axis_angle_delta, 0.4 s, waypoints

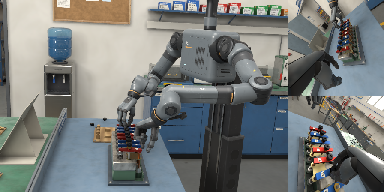R 448 -79 182, -1 0 -100, 92 40 -1, 17, tips 17 30 123, 25 64 125, 6 63 125, -13 40 59. L 539 300 217, 17 4 -98, -25 97 0, 13, tips 16 -26 123, 25 -67 125, 6 -43 74, -13 -40 67. Base. Camera 1129 1417 719, -44 -87 -23, -89 45 5

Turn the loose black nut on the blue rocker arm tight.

right position: 0.1 0.0 0.0; rotation: -0.01 0.00 -1.00 45.9; gripper: 0.2; thumb: 0.2 0.9 -0.3; index: -0.1 -0.7 -0.2; middle: 0.0 -0.7 -0.3; ring: 0.0 0.2 -0.3
left position: 0.0 0.0 0.0; gripper: 1.3; thumb: 0.0 0.0 0.0; index: 0.0 0.0 0.0; middle: 0.0 0.0 0.0; ring: 0.0 0.0 0.0
base: 0.0 0.0 0.0
